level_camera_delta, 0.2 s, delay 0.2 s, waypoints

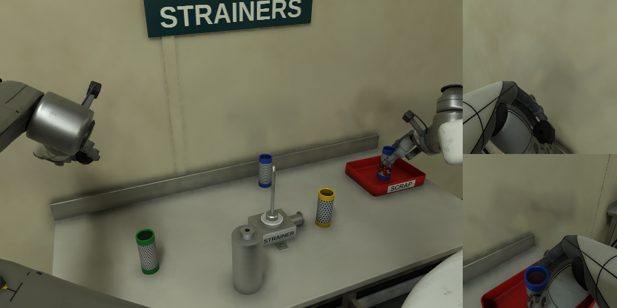R 428 502 899, -49 80 35, 58 0 82, 27, tips 15 27 134, 25 70 136, 7 71 136, -11 47 60. L -318 355 680, 19 74 65, 96 0 -28, 32, tips 14 -25 134, 26 -73 135, 7 -73 136, -11 -47 60. Base. Camera 574, -1 47 88, 100 2 0

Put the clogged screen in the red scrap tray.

R499506500500500500485t502519494i499491497m499490496r500499500 L499500499500500500486t497476494i499512497m499512496r500500500 B500500500
